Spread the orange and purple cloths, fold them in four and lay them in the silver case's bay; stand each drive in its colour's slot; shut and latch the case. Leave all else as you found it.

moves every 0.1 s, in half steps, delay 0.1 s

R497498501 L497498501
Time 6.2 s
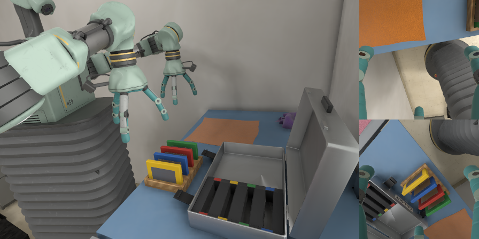C521 R465549371500600500510500599142t500418647i571541647m429541647e435510311 L490555455500600500490500400142t500582647i571459647m429459647e469501521

R497492501 L497492501
R497478501e502482501 L497480501e502484496
R497460501e502464501 L497460501e501466498
R497444501e503450504 L497444501e501450498
R497442501e503448504 L497442501e501448498
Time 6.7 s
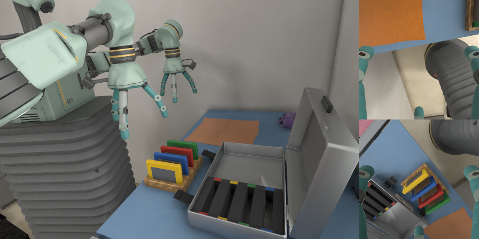C521 R465543371500600500510500599142t500418647i571541647m429541647e435505311 L490549455500600500490500400142t500582647i571459647m429459647e469495521

R499442502e503448504 L497444501e501448498
R499448502e503450504 L497448501e502452496
R497458501e502458501 L499458502e503458499
R497474501e502472501 L499474502e503474499
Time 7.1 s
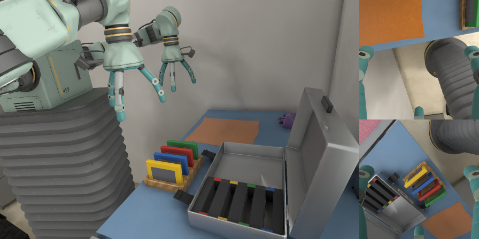C521 R465534371500600500510500599142t500418647i571541647m429541647e435495311 L490540455500600500490500400142t500582647i571459647m429459647e469486521

hold
hold
L497498501
hold
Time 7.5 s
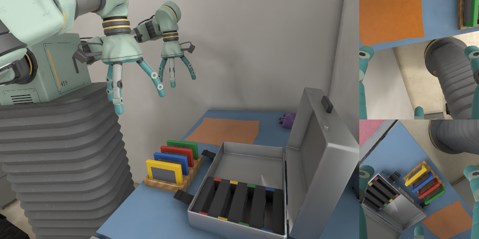C521 R465532371500600500510500599142t500418647i571541647m429541647e435493311 L491538455500600500490500400142t500582647i571459647m429459647e469484521

hold
B501500500
B507500499
B517499498
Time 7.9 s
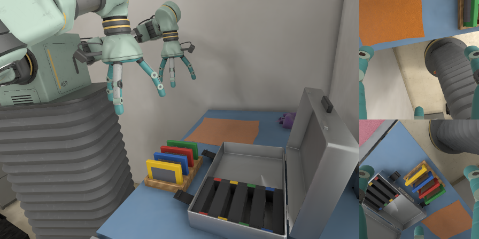C521 R465532371500600500510500599142t500418647i571541647m429541647e436493311 L491538454500600500490500400142t500582647i571459647m429459647e470484521

R504500502 B528499497
B537499497
B543498496
B545498496
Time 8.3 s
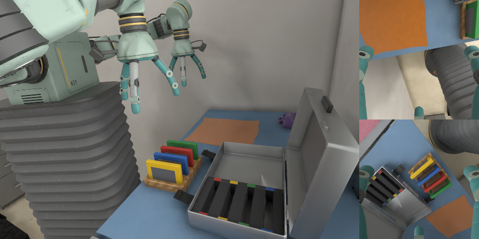C521 R480532368500600500511500599142t500418647i571541647m429541647e450494308 L507538451500600500489500401142t500582647i571459647m429459647e486484518

B545498496
B543499496
B537499496
B529499497
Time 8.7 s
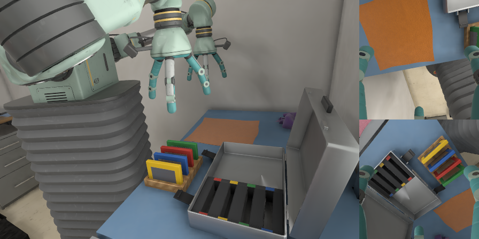C521 R497532364500600500513500599142t500418647i571541647m429541647e466493305 L525538447500600500488500401142t500582647i571459647m429459647e505484514

B520499498
B510499499
hold
hold
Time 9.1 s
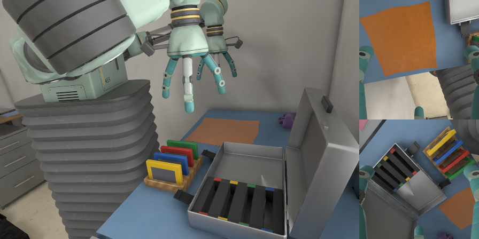C521 R502532363500600500513500599142t500418647i571541647m429541647e471493303 L530538445500600500488500401142t500582647i571459647m429459647e510484513

hold
hold
hold
hold
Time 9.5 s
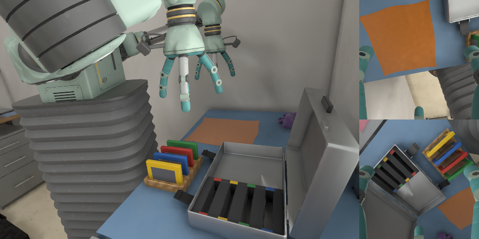C521 R502532363500600500513500599142t500418647i571541647m429541647e471493303 L530538446500600500488500401142t500582647i571459647m429459647e510484513

hold
hold
hold
hold
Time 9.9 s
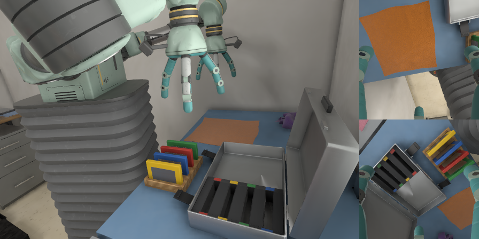C521 R502532363500600500513500599142t500418647i571541647m429541647e471493303 L530538446500600500488500401142t500582647i571459647m429459647e510484513

hold
R504502506t500507500i494497500m506497500 L503502504500496500500t500493500i494503500m506503500
R507508512500498500500t500512500i490494500m510494500 L508508506500490500500t500488500i489506500m511506500
R515516520500496500500t500511500i490494500m510494500 L514514511500480500500t500489500i490506500m510506500
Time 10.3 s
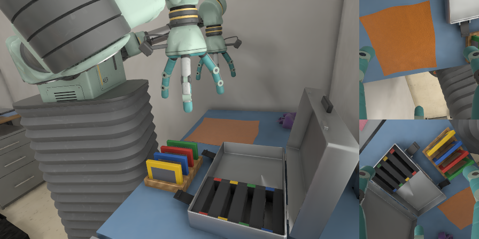C521 R502533363500600500513500599135t500425647i565538647m435538647e472494304 L531539446500600500490500400135t500576647i565462647m435462647e510485513

R521522530500494500500t500509499i491495499m509495499 L521522517500474500500t500491500i491506500m509506500
R528530538500492500500t500506500i491495500m509495500 L528528520500466500500t500494500i491506500m509506500
R535534543500490500500t500505500i490495500m510495500 L533532523500460500500t500495500i490506500m510506500
R538536545500490500500t500506500i490494500m510494500 L534534525500456500500t500495500i490505500m510505500
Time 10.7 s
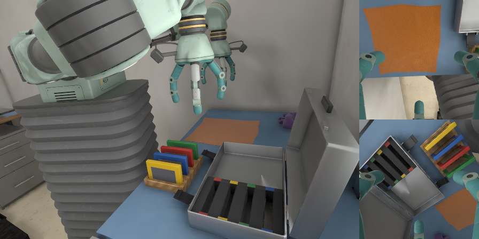C521 R508538370499600500508500600111t500434647i554531647m446531647e478497309 L536544449499600500511500401110t500566647i554469647m446469647e510489515

R537538547501490498500t500507500i490494500m510494500 L534536525501456498500t500493500i490505500m510505500
R536538546501490498500t500508500i490494500m510494500 L533536525501456498500t500492500i490505500m510505500
R536538546499490497500t500508500i490494500m510494500 L533534523501456498500t500492500i490506500m510506500
R536536544498490499500t500508500i490494500m510494500 L535534524498456499500t500492500i490506500m510506500
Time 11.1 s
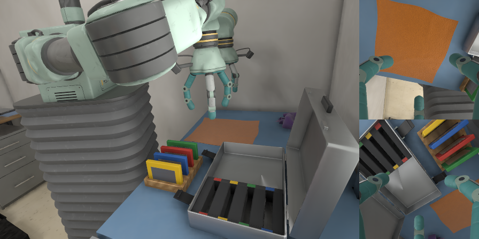C521 R517547379500600500500500600084t500445647i541524647m459524647e485501317 L544552454499600500543501410085t500556647i541476647m459476647e511494516

R536536546500490500500t500508500i490494500m510494500 L535534524498458499500t500492500i490506500m510506500
R536538544500490500500t500508500i490494500m511494500 L535536524500458500500t500491500i489506500m511506500
R536538544501490498500t500511500i489494500m511494500 L534534521501456498500t500491500i489506500m511506500
R536538544501490498500t500512500i489494500m511494500 L534536521501456498500t500489500i489506500m511506500
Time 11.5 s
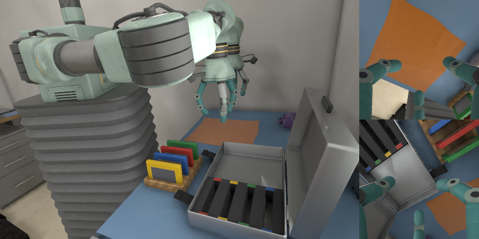C521 R523554387499600500494500600062t500454647i531518647m470518647e491505326 L550558458499600500564500423062t500547647i531482647m469482647e511500517

R536536544501490498500t500512500i495497500m505497500 L534534521501456498500t500488500i495503500m505503500
R536536544501490498500t500512500i495497500m505497500 L533536523500458500500t500487500i495503500m505503500
R536538544501490498500t500512500 L535534524500458500500t500487500
R536538544500490500500t500507498i488493496m512493496 L535534524501458498500t500496499i493504498m507504498
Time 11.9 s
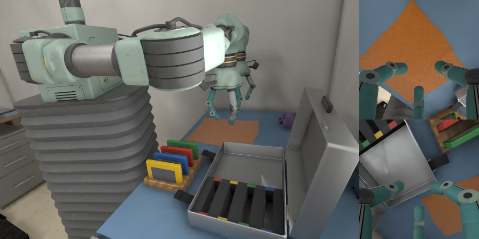C521 R531561395500600500488500599041t500469647i524514647m477514647e496509335 L557566462499600500583501444042t500532647i524486647m476486647e511505516

R536536544500490500500t500503500i499499500m501499500 L536534522501456498500t500487495i482511491m518511491
R536538544501490498500t500506498i493496497m507496497 L533534523501456498500t500496499i497502499m503502499
R535538543501490498500t500502501i504502502m495503502 L533534523500456500500t500489497i491505496m509505496
R535540543501490498500m496502501 L533534523500456500500t500503502i510494504m490494504
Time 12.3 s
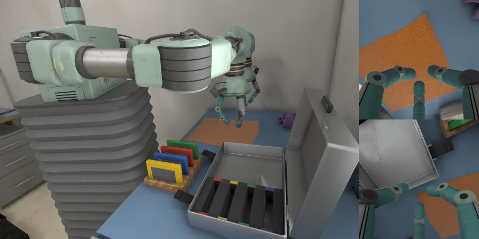C521 R538569404500600500481500598028t500475646i518510645m482510645e499513345 L565573467500600500596500471021t500523645i514492643m486492643e512510514

R534540541501490498500 L534534521501456498500t500503502
R534544541501490498500 L534536521501456498500
R533544538501492498500i501501500 L534534521501458498500
R533544538500492500500 L534534521500458500500
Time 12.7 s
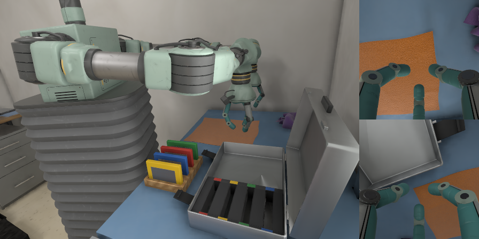C521 R546578412500600500475500597035t500474647i522512647m478513647e502517356 L572580471500600500600500499035t500526647i522487646m478487646e513515510

R531544537500490500500 L533532523501458498500
R527540535499490497500 L529532518501460498500
R524534529499492497500 L525526517501466498500
R516524521 L517518510500476500500
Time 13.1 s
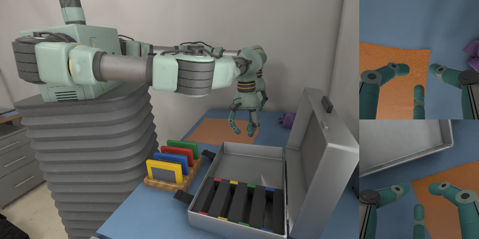C521 R552586419500600499469500595036t500474647i522513647m478513647e503521368 L579587475500600500597500525036t500526647i522487646m478487646e514518503

R509514513501496498500 L510510507500484500500
R504506506 L502502501
L497498501501496498500
hold
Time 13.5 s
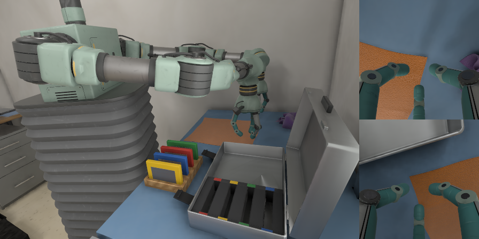C521 R554589421500600500467500594036t500474647i522513647m478513647e502522372 L580589476499600500595501532036t500526647i522487646m478487646e514519501

hold
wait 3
R495494496 L493492497
R494494495
L493492497
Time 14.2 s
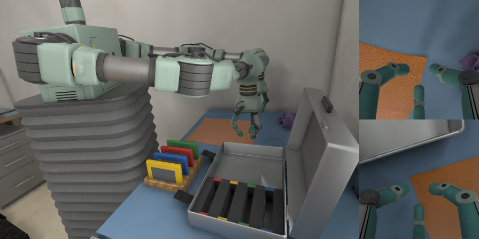C521 R554588420500600500467500595036t500474647i522513647m478513647e503522371 L580588476500600500595500532036t500526647i522487646m478487646e514519501

hold
hold
hold
R496508498 L496508500
R495520497 L497520501
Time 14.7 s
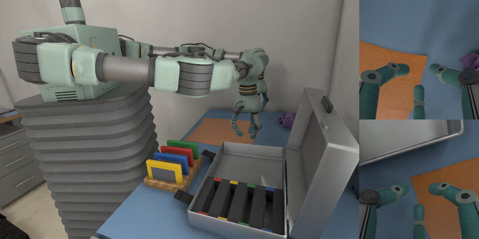C521 R553589420500600500467500595036t500474647i522513647m478513647e502522371 L580588476500600500595500533036t500526647i522487646m478487646e514519501

R495536496 L497536501
R495544496500502500500 L496544503500498500500
R495542496 L495544502
R496534498 L496534500
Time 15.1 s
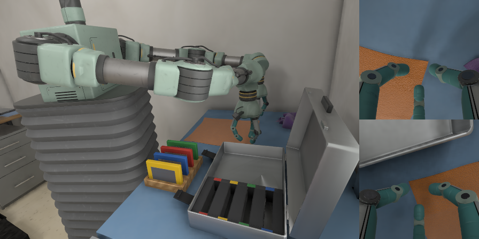C521 R553596420500600500468500595036t500474647i522513647m478513647e501527372 L580596476499600500594500533036t500526647i522487646m478487646e514524498

R497522496 L496522500
R496514498 L496512500
hold
Ri501500500
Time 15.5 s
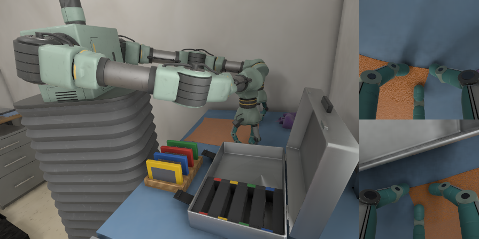C521 R553600420500600500468500595035t500474647i522513646m477513646e501529373 L580600477500600500594500533036t500526647i522487646m478487646e514526496

Lm499500501
Li501500501
Ri502501501
Rt500505500i497498501m504499501 Lt500495500i497502501m503502501
hold
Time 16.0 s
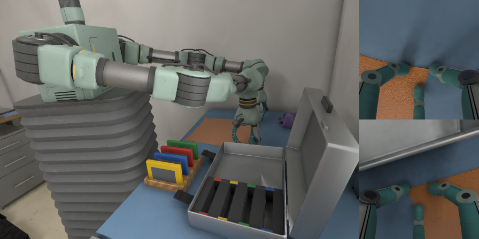C521 R553600420500600500468500595034t500475647i522512646m478512646e501529373 L580600477500600500594500533035t500525647i522487646m478487646e514526496

R497504496t500505500m504498501 Lt500495500i496502500m504502500
Rt500505500i496498500m505497500 L496504500t500495500i495502500m505503500
Rt500505500i495498500m505497500 Lt500495500i495502500
Rt500505500i496498500m501499499 Lt500495500i496502500m500501500
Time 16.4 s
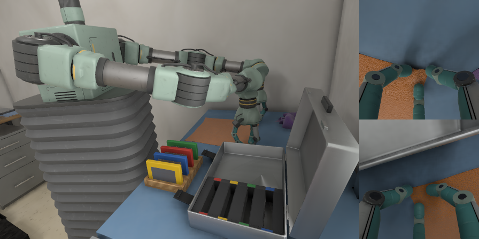C521 R553599420501600500468500595024t500482647i517510647m481511647e501529373 L580600476500600499594501533024t500518647i517490647m481488647e514526496

Rt500505500i496498500 Lt500495500i496503500
Rt500505500i496497500 Lt500495500i496503500
Rt500505500i496498500 Lt500495500i496503500
Rt500505499i497498500m500500501 Lt500495500i496502500
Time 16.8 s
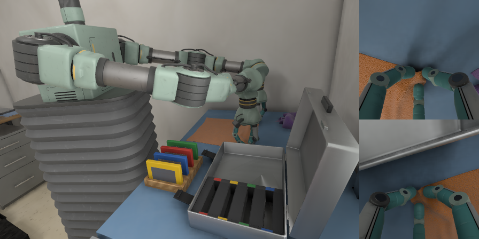C521 R553600420501600500468500595017t500488647i512507646m480512646e501529373 L580600476500600500594500533019t500513647i513492647m480488647e514526496

Rt500505500i497498501 Lt500494499i496503500
Rt500505500i497498501 Lt500493499i495503500
Rt500504500i497498500 Lt500494499i501500500
Rt500505500i496497500 Lt500495500
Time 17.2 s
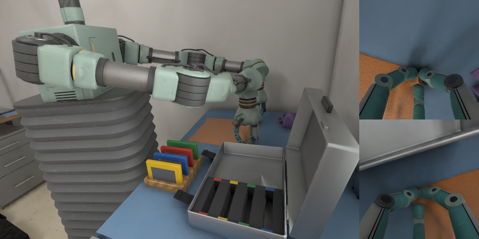C521 R553599420501600500468500595012t500492647i509506647m480512647e501529373 L580600476500600500594500533012t500508647i509494647m480488647e514526496

Rt500506500i496497500 Lt500494500
Rt500507499i500499500 Lt500494499
Rt500506497i495496497m506496498 Lt500497498i498503499m503502499
Rt500510494i489491493m512493495 Lt500494496i491507496m509505497
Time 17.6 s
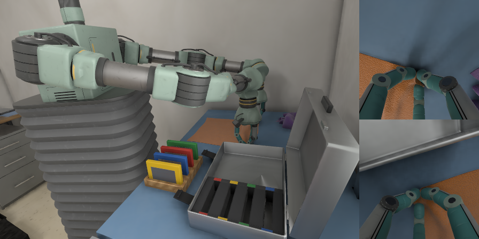C521 R553599420501600500468500595010t500495648i508507647m481511647e501529373 L581600476500600500594500533011t500504647i511492646m480488646e514526496

Rt500513492i484488490m517490492 Lt500490494i486510493m514508494
Ri484488490 Lt500488494i486510492m514509494
hold
Lt500489494
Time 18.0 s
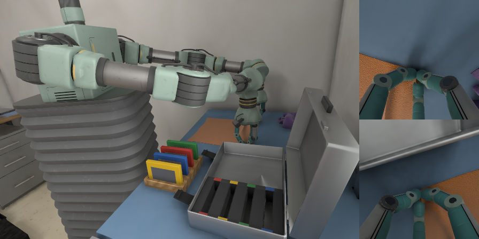C521 R553599420501600500468500595005t500495647i508507647m486508645e501529373 L580600476500600500594500533005t500503647i509492646m487491645e514526496

Li486510492
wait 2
R495488496501500498500 L494486504501500498500
R495466496500500496500 L495464502500500496500
R497430496501500489500 L496428503499500493500
R497400496502500483500 L496396503497498492500e496458545
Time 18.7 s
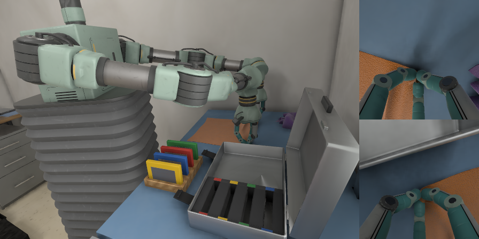C521 R553594420503600500468501595002t500496647i507507647m490506643e502526370 L581595476502600499594499533004t500503647i509492646m488491644e514523501

R498376495503500479500 L496374500496498489500t500489493
R496370494502500481500e507438461 L496366500494500488500
R498368495501498480500m505496497 L496364498496500489500
R499370497501498480500 L498366499495500491500
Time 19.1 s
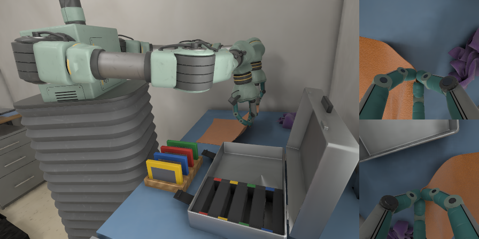C521 R554571420517599502468504595001t500496647i507507647m491506643e503514361 L581571476509600496594493533004t500503646i509492646m488492644e512512511

R501368498501498479500 L498364499495498491500
R500370496503500479500 L497366501496498489500
R495374497502500481500 L494370499496500489500
R486386502501500485500 L486382502
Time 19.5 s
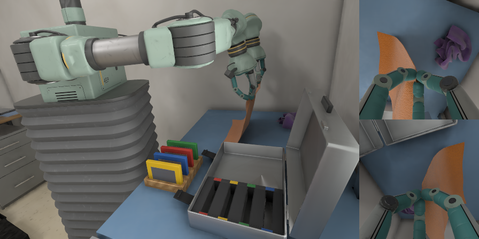C521 R555547420530595503468507594001t500496647i507507647m491506643e503499357 L581547476515599493593488534004t500503646i509492646m488492644e511499515

R467416513500498496500 L465414512501500503500
R444452524498498508500 L442452523504500511500
R420494537499500521500 L419494534508500520500
R406522544498500528500 L404522543512500526500
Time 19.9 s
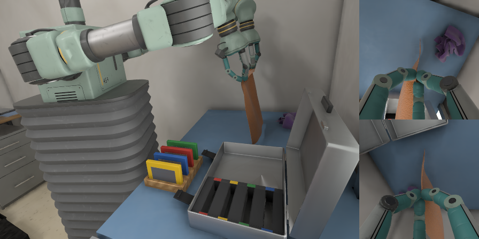C521 R546536424528596503467507594001t500495647i507507647m491506643e502491358 L572536480510599495594492534004t500503646i509492646m488492644e508492521

R401546544498500528500 L401546544513500528500
R407560537496500522500 L408558540513500528500
R415570534498500519500t500513493 L415570534512500526500
R420574533498500514500 L418576532512500526500
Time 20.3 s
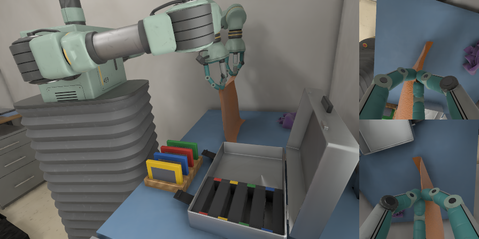C521 R528547432512599501466503594001t500496647i507507647m491506643e504498364 L554546488493600503594505534004t500503646i509492646m488492644e503494530

R422576533498500513500e502570528 L420580533510500525500
R422576533499500511500e501572529 L422578533510500525500e487546527
R424572533499500511500e498570528 L424576533509498522500
R429568528499500511500 L431570529510500520500
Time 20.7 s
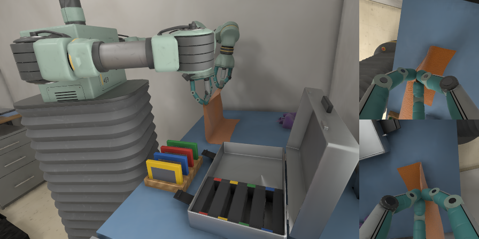C521 R512563440504600500466501594001t500496647i507508647m491506643e504510370 L538563496476597511592519535004t500503646i509492646m488492644e500502536

R443552521500500509500 L445554522507500517500
R461536512499500506500 L462536515506500512500
R480516506 L480516506504500506500
L491504500
